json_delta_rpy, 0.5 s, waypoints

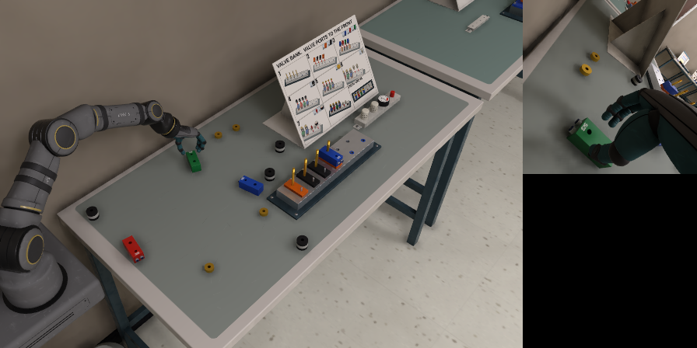R 656 118 56, 0 0 -100, 90 -44 0, 35, tips 13 15 104, 20 63 105, 5 63 105. Base. Camera -71 -867 1173, 51 48 -71, 68 -73 0

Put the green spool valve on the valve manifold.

{"arm": {"position": {"x": -0.4, "y": -6.6, "z": -32.8}, "rotation": {"roll": 0.1, "pitch": 0.0, "yaw": -0.1}, "grip": 0.51, "thumb": {"thumb_x": 0.0, "thumb_y": -3.0, "thumb_z": 0.0}, "index": {"index_x": 0.0, "index_y": 3.0, "index_z": 0.0}, "middle": {"middle_x": 0.0, "middle_y": 3.0, "middle_z": 0.0}}, "base": {"forward": 0.3, "left": -0.1, "turn_left": 0.0}}
